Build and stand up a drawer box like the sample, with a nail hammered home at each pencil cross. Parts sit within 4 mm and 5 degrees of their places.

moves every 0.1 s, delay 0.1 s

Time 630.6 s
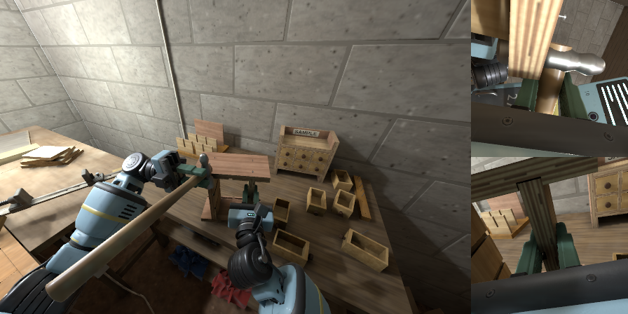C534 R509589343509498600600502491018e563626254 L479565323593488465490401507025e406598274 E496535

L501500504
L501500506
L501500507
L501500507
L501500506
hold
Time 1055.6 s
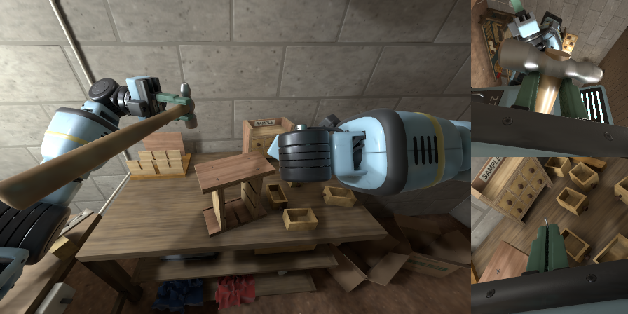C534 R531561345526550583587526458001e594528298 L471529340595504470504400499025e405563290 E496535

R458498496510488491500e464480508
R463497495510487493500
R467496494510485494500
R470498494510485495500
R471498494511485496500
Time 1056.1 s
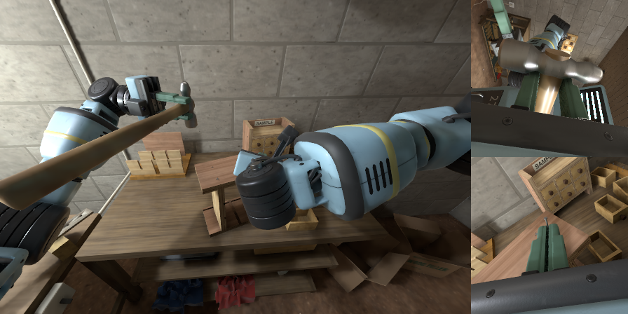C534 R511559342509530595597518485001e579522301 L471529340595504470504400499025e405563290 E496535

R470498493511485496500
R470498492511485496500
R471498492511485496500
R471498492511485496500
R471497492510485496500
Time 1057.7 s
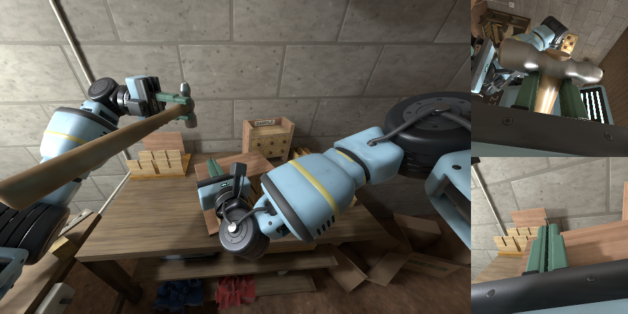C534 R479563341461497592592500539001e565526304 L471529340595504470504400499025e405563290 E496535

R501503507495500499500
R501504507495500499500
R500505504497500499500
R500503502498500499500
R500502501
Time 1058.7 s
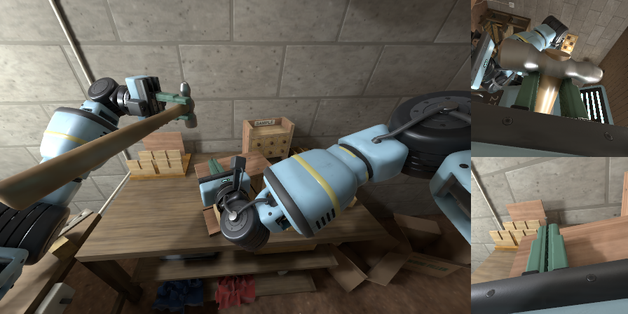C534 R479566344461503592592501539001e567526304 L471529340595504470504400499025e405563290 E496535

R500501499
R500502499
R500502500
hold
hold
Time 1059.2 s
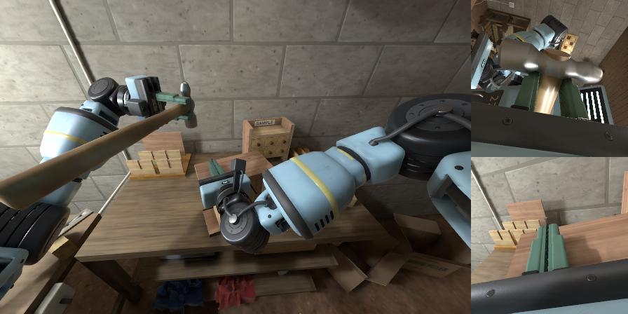C534 R479567344461503592592501539001e566527305 L471529340595504470504400499025e405563290 E496535

R500502500 L506508498
L512518496e499514496
R500503500 L517524495e500518495
L517524495e502519494
L515522495e503517495
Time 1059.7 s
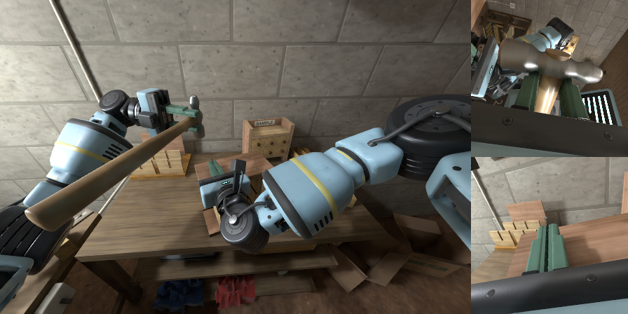C534 R479567344461502592592501539001e566527305 L477538338595504470504400499025e405571289 E496535

L511515497499500499500e502512497
L506507498
hold
L499499500
hold
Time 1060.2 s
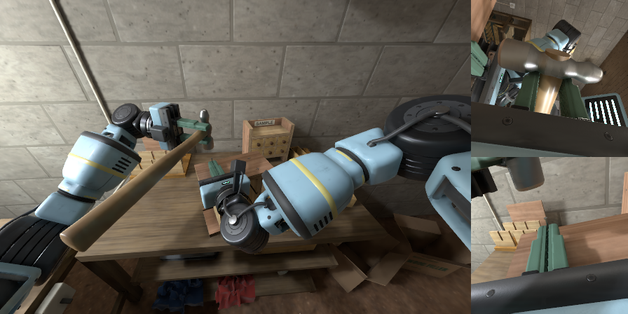C534 R479567344461502592592501539001e566527305 L480543337595503470503400499025e406574288 E496535

hold
hold
L503496502
L506494503498500500500
L505495502
L502497501
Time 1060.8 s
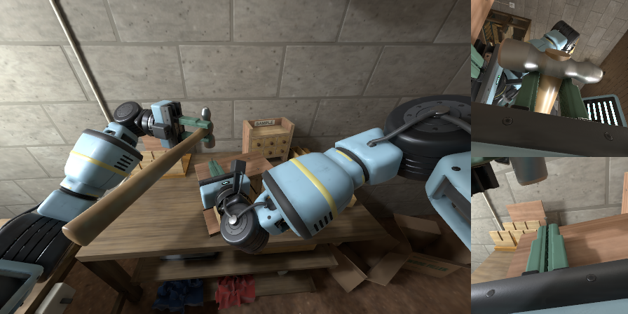C534 R479567344461502592592501539001e566527305 L482541338595503470504400501025e407573289 E496535

L500489500
L500488500
L500524501
L500555501e498528489
L499514501e499506498
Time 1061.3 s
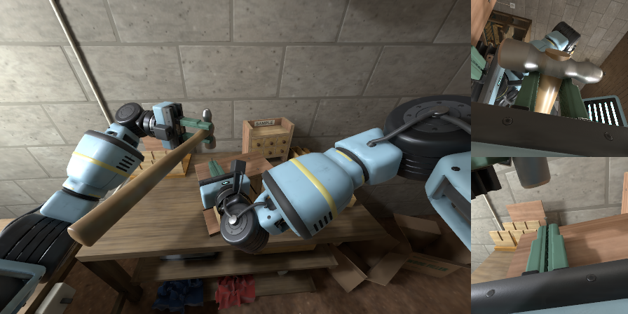C534 R479567344461502592592501539001e566527305 L482551338595503470503400501025e407578287 E496535

L499456499e501476509
L501486499e500492503
L501541500e499521492
L499527502e500515495
L499475500e501487506
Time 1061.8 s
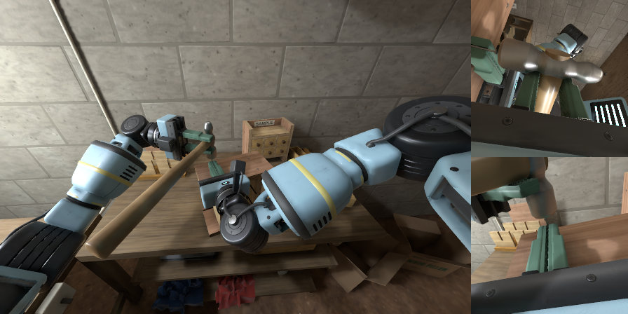C534 R479567344461502592592501539001e566527305 L482551338595502470503400501025e407578287 E496535

L501468499e501482508
L501487499e500493503
hold
hold
hold
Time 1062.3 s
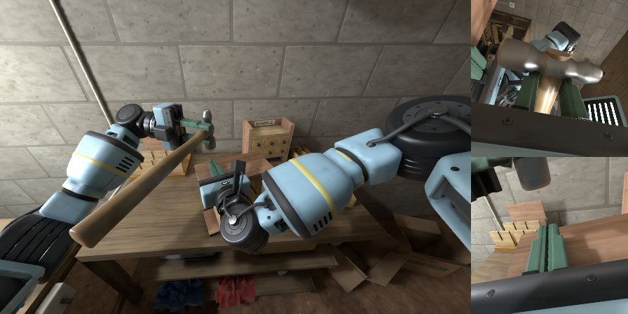C534 R479567344461502592592501539001e566527305 L482543338595503470503400501025e407574288 E496535

hold
L500463500
L500442500499501499500
L500503500e499501499
L500594503499499500500e493551481
L498565503e496537486
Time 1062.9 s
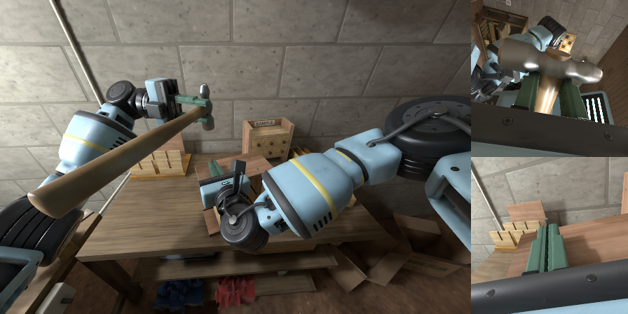C534 R479567345461502592592501539001e566527305 L482541338595503470504400501025e407576288 E496534

L499451499e502473510
L502419498500501502500e503452517
L502508498e499504498
L500592503e497552481
L497553503e498531488
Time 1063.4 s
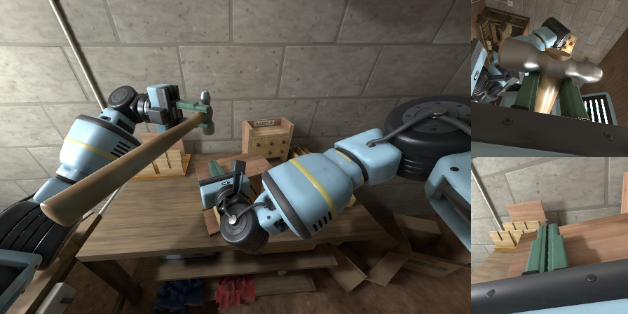C534 R479567345461502592592501539001e566527305 L482546338595504470504400501025e407578287 E496534

L499473499e500487505
L502464499e499479507
R501502500
hold
hold
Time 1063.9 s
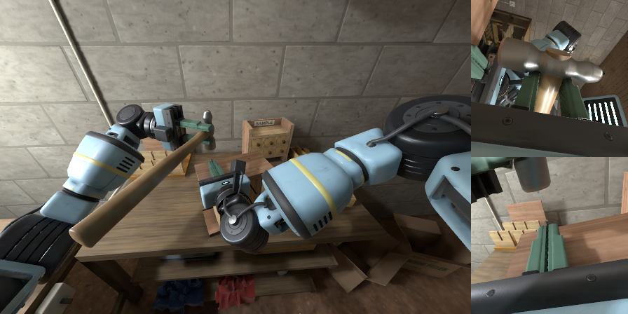C534 R479567344461502592592501539001e566527305 L482544338595503470503400501025e407574288 E496535

L501498500
R500500500500500500500
hold
hold
hold
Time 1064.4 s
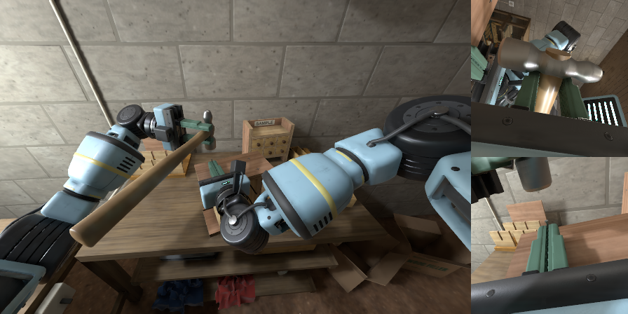C534 R479567344461502592592501539001e566527305 L482543338595503470503400501025e407574288 E496535

R500500500500500500512
hold
hold
hold
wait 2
R503499494499500500521
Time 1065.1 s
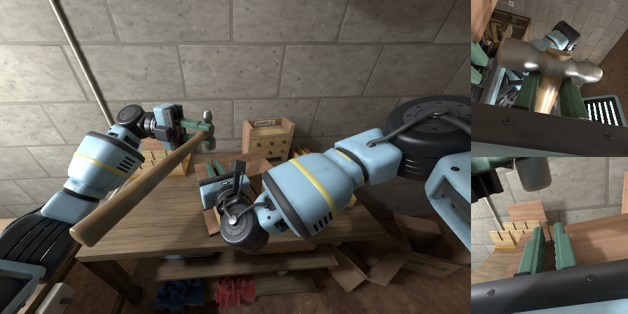C534 R479567344461502592592501539013e566527305 L482543338595503470503400501025e407574288 E496535

R506497487
R509494480
R511492475
R511491474
R509492476
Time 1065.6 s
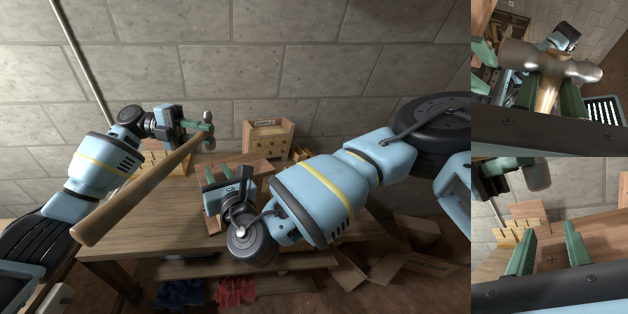C534 R483564335461503592592501539034e569525304 L482543338595503470503400501025e407574288 E496535

R508494481e498493497
R506495486e500493498
R503497492
hold
hold
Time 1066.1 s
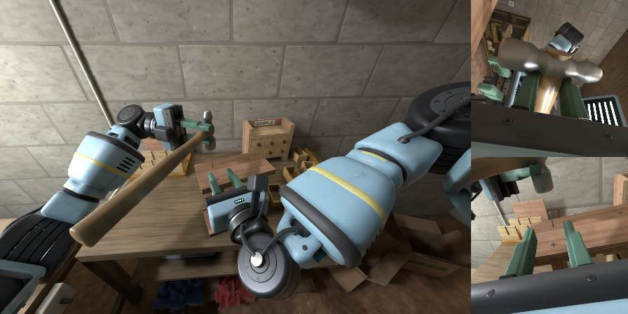C534 R487562327461503592592501539034e570523303 L482543338595503470503400501025e407574288 E496535

hold
L499464498496500500500
R500500499 L499445497492500500500
L500509498e496506496
L500597502497499500500e493552479
L498559503e497533487
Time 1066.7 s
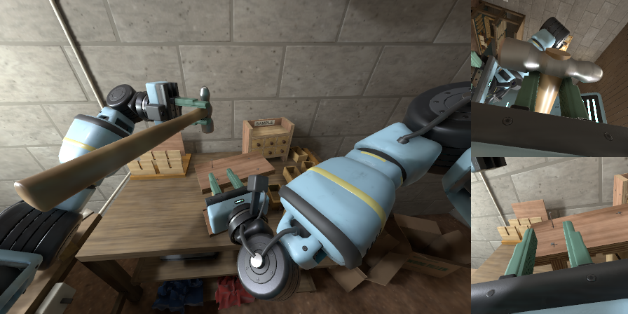C534 R486562327461503592592501539034e569523304 L481542338595501470504400508025e406578287 E496534

L499443500e502469512
L502426498
L502522497
L499589501e498549482
L497514502e499508497
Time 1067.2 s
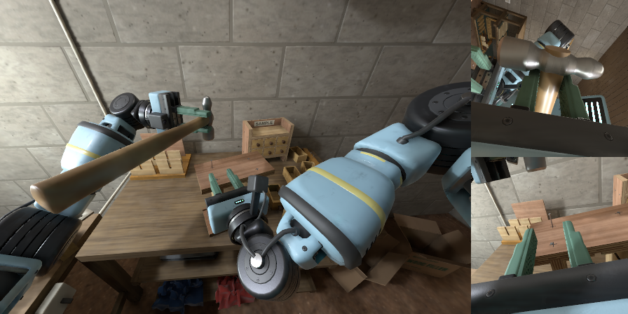C534 R486562327461503592592501539034e569523304 L481549338596501471504400509025e406581286 E496534

L500416499e503451519
L503455498e501474510
L502568499e498536486
L498574503e498542485
L497466501e501482508
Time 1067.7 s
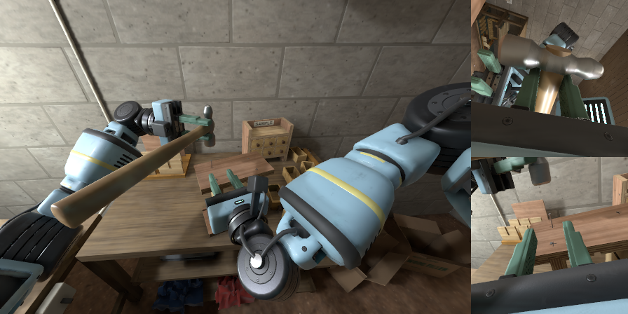C534 R486562327461503592592501539034e569523304 L481553338596500471502400509025e406581286 E496534

L501419498e502452519
L503496496e499497501
L501589501e498548482
L497537503e500521493
L498424500e503458516
